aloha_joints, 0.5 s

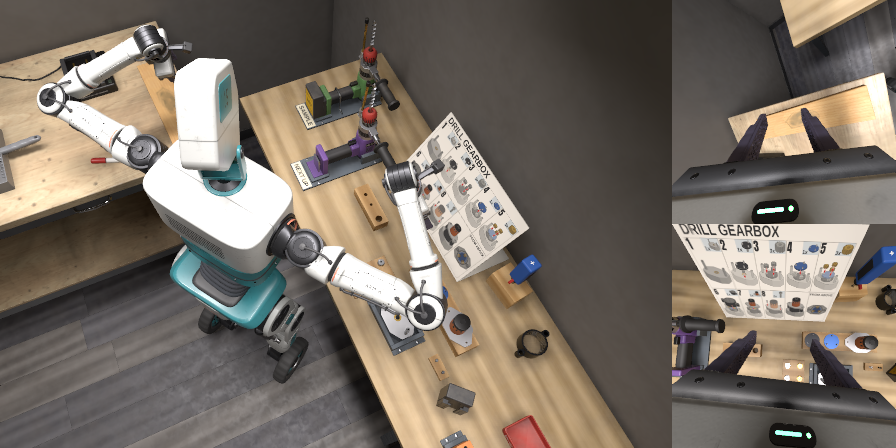R joints 107 88 -68 132 -86 111 80, 341 -408 287, 34 -19 -92, -62 -78 -7, 100. L joints 107 94 -80 129 -98 102 -15, 371 461 249, 36 25 -90, -63 -64 -43, 62. Torso joints 397. Base. Camera -346 -517 1506, 39 20 -90, 53 -85 4
[1.874, 1.638, -1.394, 2.243, -1.715, 1.781, -0.264, 0.49, 1.871, 1.541, -1.187, 2.301, -1.495, 1.946, 1.391, 0.78, 0.397, 0.000, 0.000, 0.000]

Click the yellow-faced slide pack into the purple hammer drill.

[1.874, 1.638, -1.394, 2.243, -1.716, 1.781, -0.264, 0.49, 1.834, 1.793, -1.186, 2.369, -1.551, 1.955, 1.565, 0.78, 0.397, 0.000, 0.000, 0.000]
